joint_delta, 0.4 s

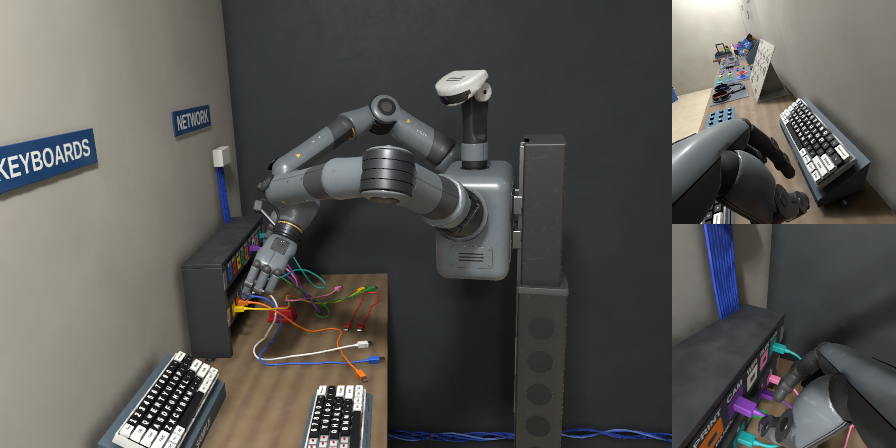R joints 129 25 -121 78 -82 77 -26, 613 -4 223, 46 10 -88, 22 -98 0, 10, tips 26 28 124, 25 64 125, 6 44 75, -13 40 67. L joints 126 96 -125 120 -112 93 -27, 488 387 221, 44 10 -89, 22 -97 0, 9, tips 25 -28 124, 25 -64 125, 6 -43 75, -13 -40 67. Torso joints 605. Base. Camera -73 1486 674, 30 -92 -25, -95 -30 -5

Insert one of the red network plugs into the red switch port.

R566606525729428410495501t500500500i500500500m500500500r500500500 L499499500498500499500501t500501500i500500500r500500500 B500500500
